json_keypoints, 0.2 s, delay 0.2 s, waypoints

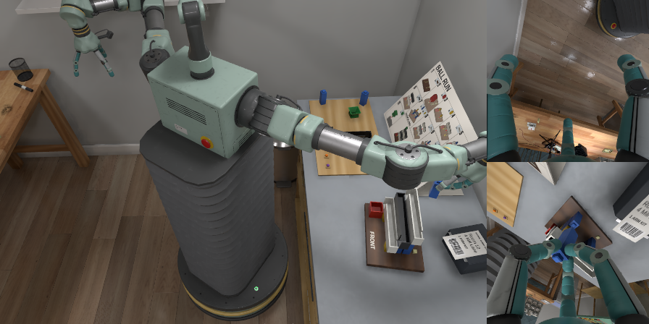R 243 -684 222, -8 33 -94, -77 -62 -15, 11, tips 0 -19 146, 3 2 145, -15 9 146. L 49 607 280, 0 0 -100, 0 -100 0, 142, tips 0 82 147, 71 -41 147, -71 -41 147. Base. Camera -608 -653 1170, 49 42 -77, 58 -81 -7
{"right": {"points": [252.5, -723.3, 335.4, 254.6, -674.7, 224.6, 230.8, -693.7, 220.1], "thumb": [0.0, -19.0, 145.9], "index": [2.6, 1.7, 144.9], "middle": [-15.4, 9.4, 145.8]}, "left": {"points": [49.3, 606.6, 400.2, 48.9, 525.5, 280.3, 49.1, 687.6, 280.1], "thumb": [0.0, 82.0, 146.6], "index": [71.1, -41.1, 146.5], "middle": [-71.1, -41.0, 146.5]}, "base": [0.0, 0.0, 0.000]}

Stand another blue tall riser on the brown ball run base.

{"right": {"points": [212.6, -761.7, 344.4, 205.3, -714.9, 233.7, 191.3, -728.9, 230.5], "thumb": [0.0, -6.0, 139.9], "index": [-4.4, -1.4, 140.8], "middle": [-2.2, -4.4, 136.7]}, "left": {"points": [49.4, 607.3, 399.8, 49.1, 526.1, 279.9, 49.2, 688.2, 279.7]}, "base": [0.0, 0.6, 0.001]}
